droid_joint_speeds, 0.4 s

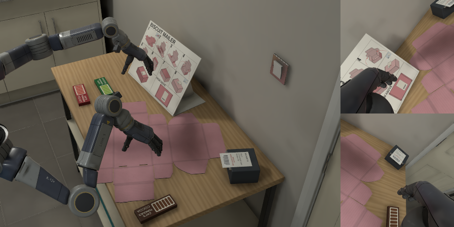R joints 32 61 -51 97 28 -109 49, 544 -202 1040, -8 3 -100, 94 -33 -9, 96, tips 15 -12 123, 21 106 124, 4 106 125, -13 107 122, -28 104 102. L joints 29 85 -68 46 74 -69 -7, 701 239 1040, -8 3 -100, -94 34 8, 96, tips 15 12 123, 21 -106 124, 4 -106 125, -13 -107 122, -28 -104 102. Torso joints 604. Base. Camera 201 -1187 2092, 32 69 -65, 91 -42 0

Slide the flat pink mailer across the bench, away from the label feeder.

[-0.01, 0.02, 0.01, -0.01, 0.01, -0.01, 0.00, 0.00, 0.000, 0.000, 0.000, 0.000, 0.000, 0.000, 0.000, 0.000, 0.000, 0.000, 0.000, 0.000, 0.000, 0.000, 0.000, 0.00, 0.02, 0.00, -0.01, 0.01, -0.01, 0.00, 0.00, 0.000, 0.000, 0.000, 0.000, 0.000, 0.000, 0.000, 0.000, 0.000, 0.000, 0.000, 0.000, 0.000, 0.000, 0.000, -0.083, 0.000, 0.000, 0.000]
